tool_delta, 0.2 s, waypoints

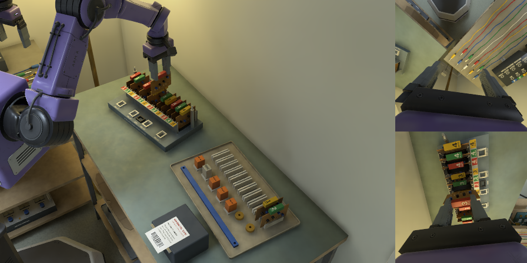R -124 824 1146, 0 100 0, -72 0 -70, 43. L -629 752 1238, 0 100 0, -92 0 40, 94. Base. Camera 1018, 0 69 72, 100 0 0

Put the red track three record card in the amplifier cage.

R500500502500500500487 L501499500 B500500500
